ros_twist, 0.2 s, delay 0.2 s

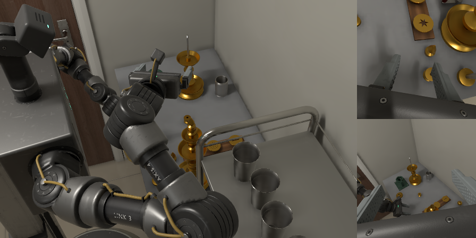R 392 -89 1433, 51 79 -35, 85 -53 5, 110. L 404 190 864, 60 -30 -74, -44 -90 0, 52. Base. Camera 178 -844 2112, 20 64 -74, 94 -35 -5

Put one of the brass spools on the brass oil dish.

right_twist: {linear: {x: 0.000, y: 0.000, z: 0.000}, angular: {x: 0.00, y: 0.00, z: 0.00}}
right_gripper: {position: 0.110}
left_twist: {linear: {x: -0.032, y: -0.035, z: -0.086}, angular: {x: 0.01, y: -0.03, z: -0.06}}
left_gripper: {position: 0.052}
cmd_vel: {linear: {x: 0.000, y: 0.000}, angular: {z: 0.00}}
